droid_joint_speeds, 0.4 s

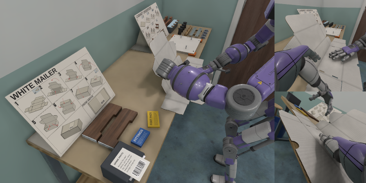R joints 29 40 -53 116 -1 -33 34, 387 -33 762, 26 21 -94, 73 59 34, 27, tips 55 104 74, 27 143 97, 2 150 106, -17 144 99. L joints 63 53 -40 88 106 -73 -22, 458 190 912, -42 -36 -83, -65 76 0, 94, tips 15 8 124, 21 -101 126, 4 -101 126, -13 -102 122. Torso joints 445. Base. Camera 317 951 1455, 34 -69 -63, -90 -44 -1

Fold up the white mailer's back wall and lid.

[-0.05, 0.12, 0.03, 0.10, 0.03, 0.06, 0.01, 0.74, 0.000, 0.000, 0.000, 0.000, 0.002, -0.001, 0.004, 0.002, -0.002, 0.000, 0.001, -0.003, 0.18, -0.13, -0.13, 0.26, -0.35, -0.07, -0.16, 0.02, 0.000, 0.000, 0.000, 0.000, 0.000, 0.000, 0.000, 0.000, 0.000, 0.000, 0.000, 0.000, 0.000, 0.000, 0.000, 0.000]
